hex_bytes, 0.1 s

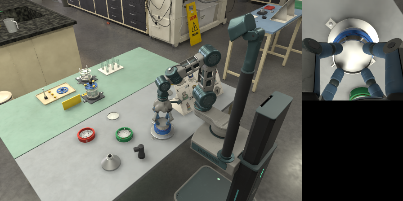R 48 964 1072, 0 100 0, -71 0 -70, 58, tips 0 -38 157, 39 0 157, 0 39 157, -38 0 157. Base. Camera 1063, -1 61 80, 100 2 0

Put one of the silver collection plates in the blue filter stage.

800800800800800800BAE800800800800800800800800800800800800800800800
